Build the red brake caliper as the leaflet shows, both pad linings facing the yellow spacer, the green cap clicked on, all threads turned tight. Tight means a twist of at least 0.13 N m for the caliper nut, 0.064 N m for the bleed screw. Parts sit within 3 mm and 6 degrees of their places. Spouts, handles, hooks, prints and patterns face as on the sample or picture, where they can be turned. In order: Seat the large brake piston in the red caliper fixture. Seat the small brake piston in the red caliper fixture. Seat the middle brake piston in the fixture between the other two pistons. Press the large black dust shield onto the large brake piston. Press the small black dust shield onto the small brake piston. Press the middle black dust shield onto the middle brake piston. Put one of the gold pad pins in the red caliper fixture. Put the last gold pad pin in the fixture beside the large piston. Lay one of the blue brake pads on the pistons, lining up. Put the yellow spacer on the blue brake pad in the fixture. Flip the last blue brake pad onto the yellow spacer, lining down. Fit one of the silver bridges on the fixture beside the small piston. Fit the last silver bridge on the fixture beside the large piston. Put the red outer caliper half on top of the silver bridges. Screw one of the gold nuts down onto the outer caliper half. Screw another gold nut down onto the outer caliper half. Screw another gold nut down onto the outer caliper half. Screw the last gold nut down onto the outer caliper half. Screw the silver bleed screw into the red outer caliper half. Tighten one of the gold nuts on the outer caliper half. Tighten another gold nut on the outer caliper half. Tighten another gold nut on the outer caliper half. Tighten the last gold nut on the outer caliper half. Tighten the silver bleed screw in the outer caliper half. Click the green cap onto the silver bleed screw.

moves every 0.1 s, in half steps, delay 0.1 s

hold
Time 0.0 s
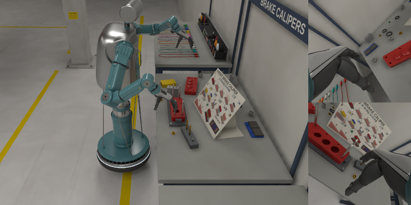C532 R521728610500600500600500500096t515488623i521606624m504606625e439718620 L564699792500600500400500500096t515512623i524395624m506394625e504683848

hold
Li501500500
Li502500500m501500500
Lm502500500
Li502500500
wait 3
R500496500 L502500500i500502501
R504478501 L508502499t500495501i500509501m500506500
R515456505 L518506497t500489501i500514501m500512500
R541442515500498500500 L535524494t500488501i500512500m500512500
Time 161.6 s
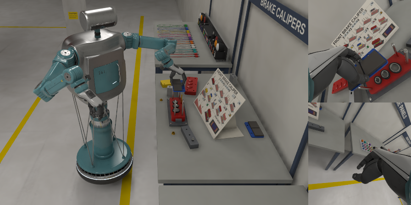C532 R437685525500600500582500443009t515530624i515564626m506543574e365675569 L542714658501600501400501500047t516486625i524424625m507424625e532675728

L496552468e494524471
L498552486498500499500e495524489
L500540497e497518500
L499520502e499510502
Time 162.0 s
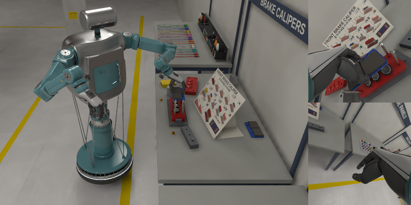C532 R437685526500600500582500443009t515530624i515564626m506543574e365675569 L542724653501600501400501500047t516486625i524424625m507424625e531679724

L499502502e499502502
Le500498500
hold
L500496500
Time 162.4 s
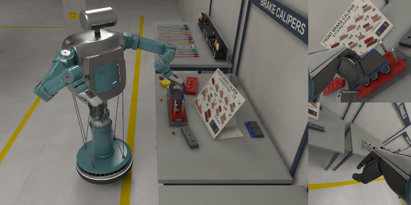C532 R437685526500600500582500443009t515530624i515564626m506543574e365675569 L542726653501600500400501500047t516486625i524424625m507424625e531680725

L502498501499502502500
L504504501498504506500
L503510502500504507500
L502514501
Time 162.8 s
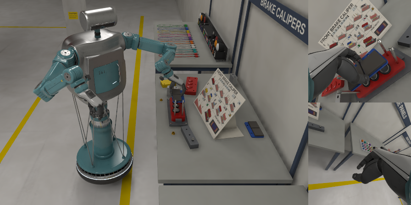C532 R437685526500600500582500443009t515530624i515564626m506543574e365675569 L542727653499600500400499501047t516485625i524424625m507424625e531681726

L500510500
hold
hold
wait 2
L500510500
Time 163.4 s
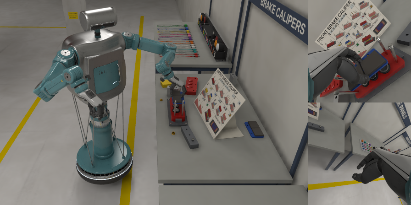C532 R437685526500600500582500443009t515530624i515564626m506543574e365675569 L542730653498600500400498502047t516485625i524424625m507424625e531682726

L500526500t501470493m500514496
L497538500
L499540502
L499538502
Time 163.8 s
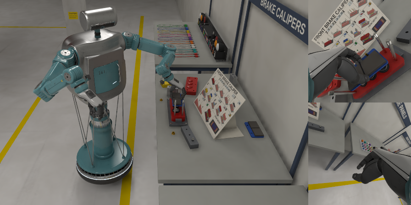C532 R437685526500600500582500443009t515530624i515564626m506543574e365675569 L542736653498600500400498502047t515485625i524424625m507424626e530685726

L500536500e496510499
L498526499e498506499
L500516500e498504499
L500506500e500504500
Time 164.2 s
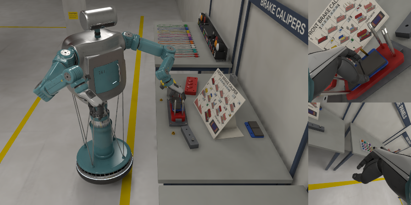C532 R437685526500600500582500443009t515530624i515564626m506543574e365675569 L542743653498600500400498502047t515485625i524424625m507424626e529687726

hold
hold
hold
L499500502t502477496i498512498m499511497
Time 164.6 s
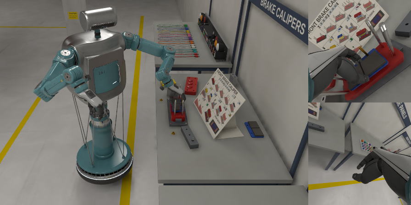C532 R437685526500600500582500443009t515530624i515564626m506543574e365675569 L543744653498600500400498502047t515485625i524424625m507424626e529687726

L499498502t500492499i499504499m500504499
Lt500501500i500499500m500499500
L498494499t500501500m500499500
L498476499t500502500i500499500m500498500
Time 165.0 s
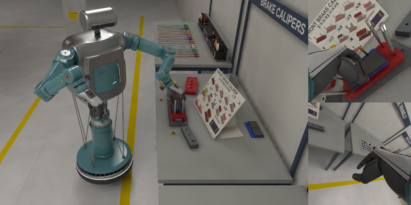C532 R437685526500600500582500443009t515530624i515564626m506543574e365675569 L543744653498600500400498502050t515487625i524422625m507422626e529687726

L498454499t500502500i500498500m500498500
L500428500500504500500t500505500i500495500m500495500
L500408503500510500500t500509500i500489500m500490500e510456510
L502396504500518500500t500512500i500485500m500486500e512446518
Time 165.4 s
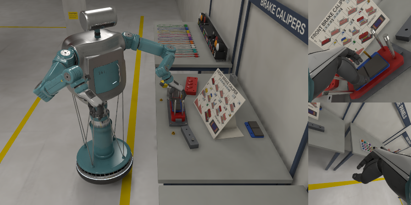C532 R437685526500600500582500443009t515530624i515564626m506543574e365675569 L542733653498600499400498504056t515490625i524419625m507419626e531682727

L503394507500526500500t500515500i500483500m499483500
L509404521500530500500
L516422539500530500500m499493499
L527450561500530500500
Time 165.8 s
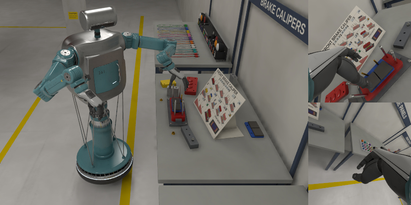C532 R437685525500600500582500443009t515530624i515564626m506543574e365675569 L544712656498600500403498522090t515506625i524400626m506401626e532672736

L535476579500530500500
L534492593500532500500
L530498603500534500500
L521502608500534500500
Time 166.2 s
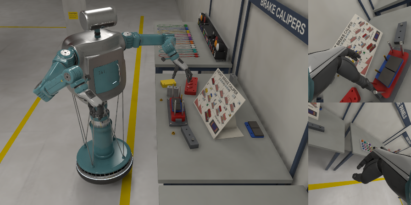C532 R437685526500600500582500443009t515530624i515564626m506543574e365675569 L550707673498600500410499544092t515507625i524400625m506400625e526668761

L512506610500536500500
L499518608500536500500
L489530605500534500500
L479540601500534500500e412472582
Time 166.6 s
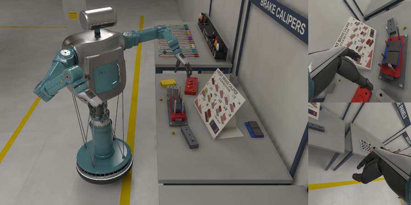C532 R437685526500600500582500443009t515530624i515564626m506543574e365675569 L552709696499600500425499566092t515507625i524400625m506400625e509661784

L473544596498536499500e413476566
L470548594498536499500
L467550594501536498500
L468550593501536498500
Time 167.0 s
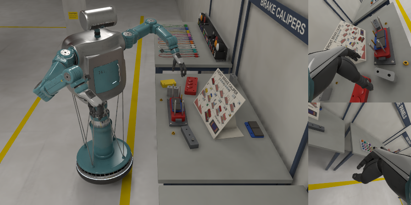C532 R437685526500600500582500443009t515530624i515564626m506543574e365675569 L546719716500600499443500582092t515507625i524400625m506400625e491656796

L470550594502536501500
L470550594502534501500e443518525
L469550591500532500500
L470552587501526498500
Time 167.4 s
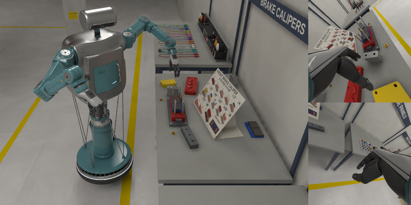C532 R437685526500600500582500443009t515530624i515564626m506543574e365675569 L539730736500600500465500594092t515507625i524400625m506400625e479658801

L473554579501518498500
L479552556502510501500
L490544532
L495526514
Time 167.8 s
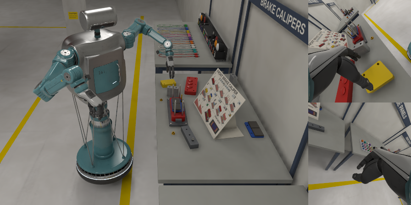C532 R437684526500600500582500443009t515530624i515564626m506543574e365675569 L534739750500600500475500597092t515507625i524400626m506400625e474662803

hold
hold
hold
hold
hold
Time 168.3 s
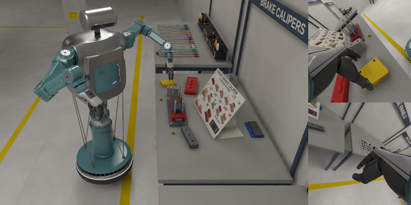C532 R437685526500600500582500443009t515530624i515564626m506543574e365675569 L534742751500600500476500597092t515507625i524400626m506400625e474663803

hold
L503500500
hold
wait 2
L498520499
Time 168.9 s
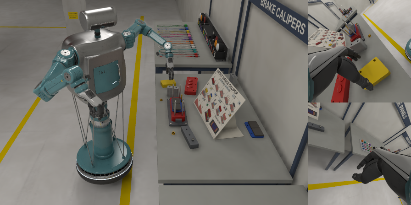C532 R437685526500600500582500443009t515530624i515564626m506543574e365675569 L534743751500600500476500597092t515507625i524400626m506400625e474663803

L498540499
L498550499
L498548499500500497500
L497544500
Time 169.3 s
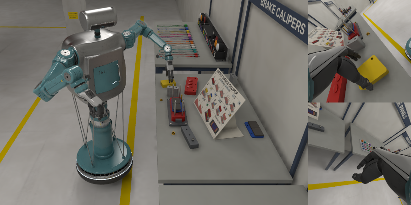C532 R437685526500600500582500443009t515530624i515564626m506543574e365675569 L534749751499600500475500597092t515507625i524400626m506400625e476665802

L499538502
L500522500
hold
L500500500
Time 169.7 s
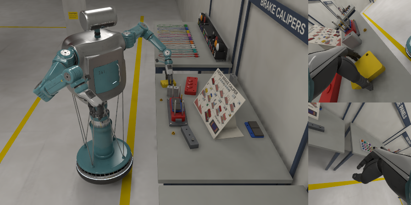C532 R437685526500600500582500443009t515530624i515564626m506543574e365675569 L534757751501600500476500597092t515507625i524400626m506400625e478668802

hold
hold
Lt500497500i500505500m500505500
L500502500
Lt500497500m500505500
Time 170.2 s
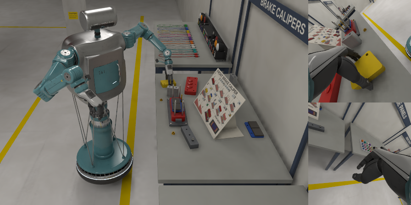C532 R437685526500600500582500443009t515530624i515564626m506543574e365675569 L534757751501600500476500597085t515504625i524404626m506403625e478669802

Lt500497499i500504499m500505500
Lt500497500i500504500m500505500
Lt500497500i500505500m500505500
Lt500495500i500506500m500505500
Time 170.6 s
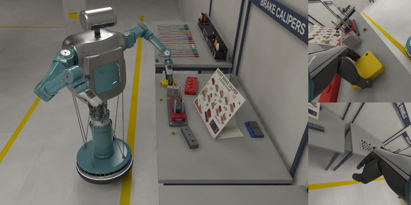C532 R437685526500600500582500443009t515530624i515564626m506543574e365675569 L534757751501600500476500597077t515501625i524409625m506409625e478669802

Lm500505500
Li500505500m500505500
Lt500498500i500501500m500501500
Lt500492501i500503501m500502500
Lt500486501i500505501m500504500
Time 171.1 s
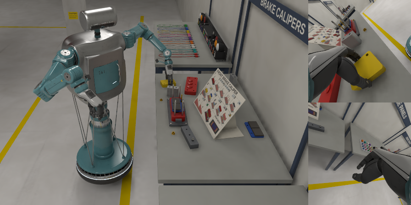C532 R437685526500600500582500443009t515530624i515564626m506543574e365675569 L534757751501600500476500597072t515500624i524412625m506412625e479669802

Lt500485500i499507500m500505499
Lm500506499
Lt501487500m500507499
L501492498
L500476497i500507500
L500458486500498500500
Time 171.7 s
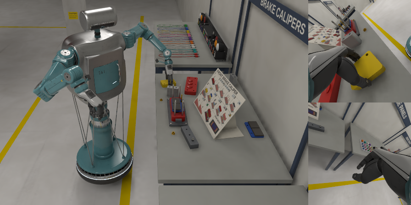C532 R437685526500600500582500443009t515530624i515564626m506543574e365675569 L534756751501600500476500597070t515497624i524412625m506412625e478668802

L502442467500496500500
L505432445500488500500
L509426425500478500500
L509428418499470502500e527448487
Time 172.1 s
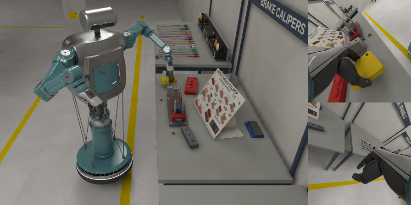C532 R437684526500600500582500443009t515530624i515564626m506543574e365675569 L534746745501600500471500596070t515498624i524412625m506412625e478662802

L508434417499466502500e533452482
L508438417499464502500e532466483
L506438416499464502500e533490484
L509436415498462499500
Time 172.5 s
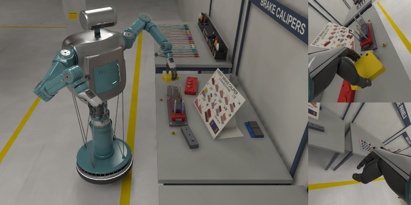C532 R437685526500600500582500443009t515530624i515564626m506543574e365675569 L536730725500600501448499585070t515498624i524412625m506412625e486652798

L512434415498460499500
L512432411498458499500
L512432408498458499500
L511436405498458499500
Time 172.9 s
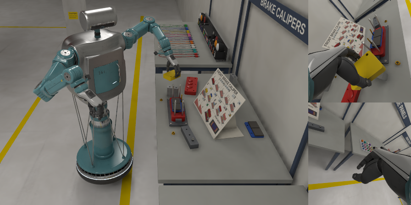C532 R437684526500600500582500443009t515530624i515564626m506543574e365675569 L538716707500600501426500568070t515498624i524412625m506412625e501658790

L512448401499458502500
L514460394499458502500
L513474389500458500500e600538350
L511484388501458498500e581528339
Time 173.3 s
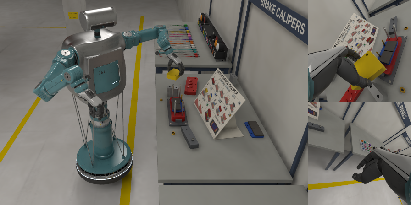C532 R437684526500600500582500443009t515530624i515564626m506543574e365675569 L541706685500600500409500542070t515498624i524412625m506412625e523667765

L510494387501460498500e558522340
L512506388500462500500e536520346
L511520399498466499500e517518367
L507536419498470499500
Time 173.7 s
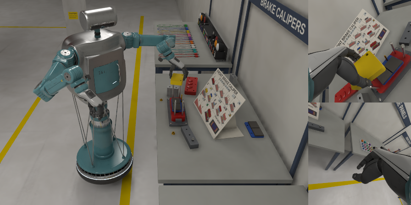C532 R437685526500600500582500443009t515530624i515564626m506543574e365675569 L544705662500600500401500515070t515498624i524412625m506412625e532671734

L503558451500478500500
L502576480500486500500
L501574496
L500562500498498499500
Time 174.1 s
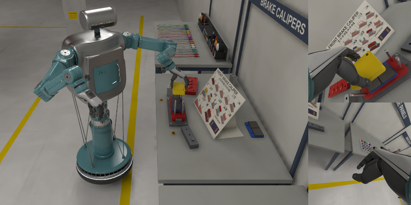C532 R437685526500600500582500443009t515530624i515564626m506543574e365675569 L545718653500600500400500500070t515498624i524412625m506412625e531678725

L500534500
L500512500
hold
hold
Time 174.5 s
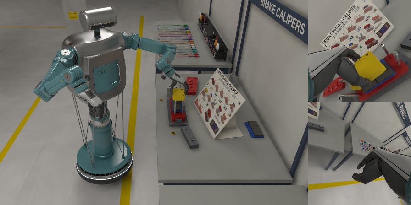C532 R437685526500600500582500443009t515530624i515564626m506543574e365675569 L545724653500600500400500499070t515498624i524412625m506412625e531680725

hold
L499506504500504500500
L500514507497508500500
L500516507497508500500
L500514503
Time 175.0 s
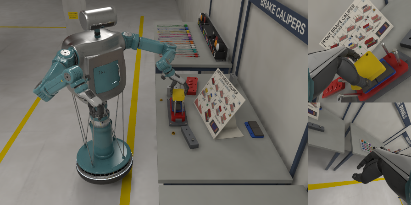C532 R437685526500600500582500443009t515530624i515564626m506543574e365675569 L545726654500600499400500503070t515498624i524412625m506412625e531681728

L500512500500502500500
L500512500
hold
hold
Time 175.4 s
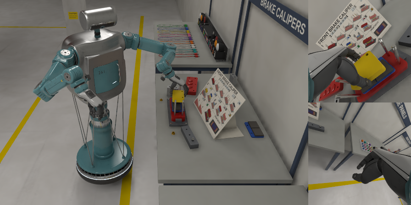C532 R437685526500600500582500443009t515530624i515564626m506543574e365675569 L545729654500600499400500504070t515498624i524412625m506412625e530682729

hold
L500514500e501500498
L503532500500498500500e500506497
L503542500500494500500
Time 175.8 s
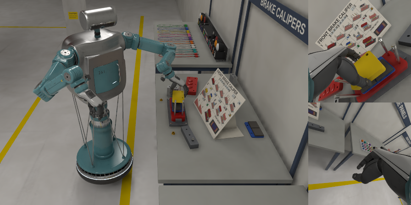C532 R437685526500600500582500443009t515530624i515564626m506543574e365675569 L545731654500600499400500504070t515498624i524412625m506412625e530683728

L501540498
L500532500
L500522500500498500500
L500510500
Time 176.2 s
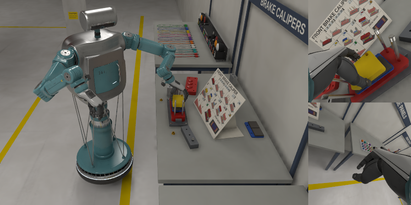C532 R437685526500600500582500443009t515530624i515564626m506543574e365675569 L545739654500600498400500502070t515498624i524412625m506412625e530686728

hold
hold
L502506501500498500500
L502508501501496498500
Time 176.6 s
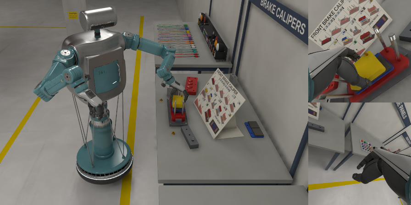C532 R437685526500600500582500443009t515530624i515564626m506543574e365675569 L545739654500600498400500500070t515498624i524412625m506412625e530686728

L500508503501498498500
L498506503501504498500
L498506503500506500500
L497506500500506500500
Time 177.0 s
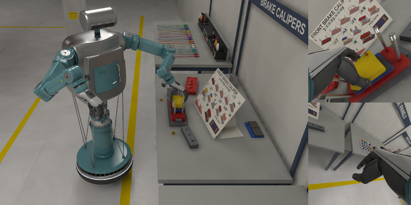C532 R437685526500600500582500443009t515530624i515564626m506543574e365675569 L545739654500600498400500502070t516498624i524412625m506412625e530686728

L497506498501502498500
L500506497501498498500
L500504500
hold
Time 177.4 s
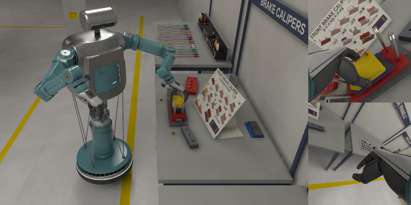C532 R437685526500600500582500443009t515530624i515564626m506543574e365675569 L545739654500600498400500502070t515498624i524412625m506412625e529686728

L500504503
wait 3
Rt500495501i500506501m500500504
Rt500483503i499519502m499504521
Rt500469501i505532501m498527543
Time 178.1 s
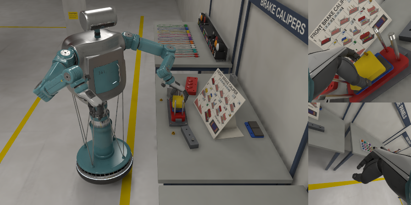C532 R437685526500600500582500443012t515528625i515567626m506543577e365675569 L545739654500600498400500502070t515498624i524412625m506412625e529686728

Rt500464498i505532498m497549546
Rt500473497i505523497m498558530
Rt500485497i506512497m502537509
Rm503521500
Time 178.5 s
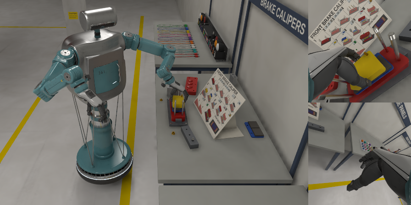C532 R437685526500600500582500443091t515491624i520602625m503594626e365675569 L545739654500600498400500502070t515498624i524412625m506412625e529686728

hold
Ri501501500
hold
R500498500t500502501i500494501m500497500 Lt501490501i499505500m500504500
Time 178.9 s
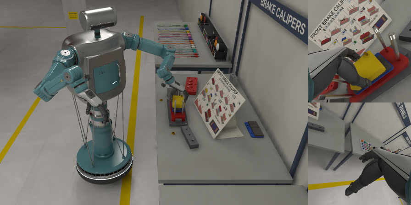C532 R437685526500600500582500443096t515488623i524606624m506606625e365675569 L545739654500600498400500502070t515498624i524412625m506412625e529686728

R500488500t500508501i500488501m500492500 Lt500497500i500502500m500501500
R500476500t500511501i500488501m500488500 Lt500501500i500499500m500499500
R503470500t500513501i500488500m500488500 Lt500501500i500499500m500499500
R502472501t500510501i500495500m500489500 L500498500t500502500i500498500m500498500
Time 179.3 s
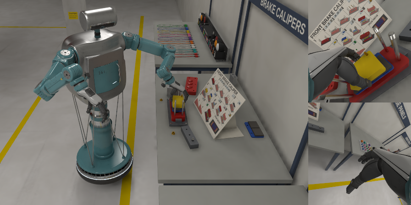C532 R437680526500600500582500443081t515498625i524592626m506595625e367673569 L545740654500600498400500502073t515500624i524411625m506411625e529686728

R500482500i500496500m500495500 L500480500t500502500i500497500m500497500
Rt500503498i500498500m500496500 L504458501500502500500t500505500i500493500m500493500
Rt500497500i500497500 L517436507500512500500i500493500m500493500
Rt500503500i500495500m500494499 L532420513501526498500t500502500e509452539
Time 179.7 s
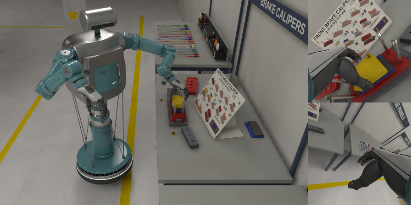C532 R437678525500600500582500443069t515504625i524588626m506588625e368672568 L547732654500600498400500505084t515504624i524405625m506405625e530683730

Rt500502500i501500500m500499500 L544412517501542498500
Rt500505500i500499500m500498500 L550408519502552501500
Rt500497499i500502500m500502500 L554408521502558501500
Rt500498500m500501500 L554410521501558498500
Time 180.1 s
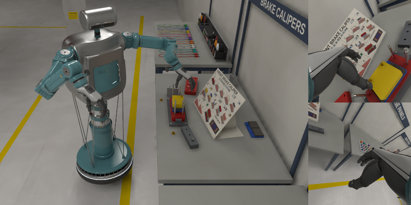C532 R437678526500600500582500443065t515506625i524586626m506586625e367672569 L557713658500600499408500539086t515504624i524403625m506403625e531672742

Rt500500499m500502500 L554410521501558498500
Ri500501500 L554410521500556500500
L552416520500552500500
L547424517501546498500
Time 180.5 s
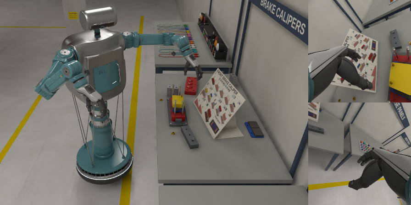C532 R437678526500600500582500443066t515506624i524587626m506588625e367672569 L566696662500600499427500569086t515504624i524403625m506403625e530667747

L537438514503532500500
L527454510503516500500
L515476506501506498500
hold
